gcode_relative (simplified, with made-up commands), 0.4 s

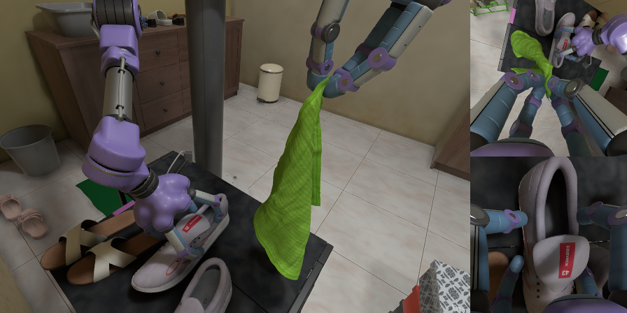R 661 -143 66, -3 47 -88, 100 -6 -7, 100, tips 0 -55 176, 61 2 177, 6 65 178, -68 -8 178. L 765 37 465, -3 -34 -94, 24 -92 32, 0, tips 0 6 180, 15 -5 179, 4 -13 181, -10 -3 181. Camera 1047 -163 572, -77 23 -60, 25 97 5

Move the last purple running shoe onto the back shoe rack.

T1 G91 G1 X0.0 Y-1.5 Z9.6 A0.0 B0.0 C0.0 S152.7
T1 M100 (thumb) 0.0 -10.8 1.0
T1 M100 (index) 9.4 -0.7 0.9
T1 M100 (middle) -3.8 10.3 0.8
T1 M100 (ring) -2.8 3.6 0.1
T2 G91 G1 X6.9 Y-29.5 Z12.8 A-6.0 B-0.1 C2.7 S0.0
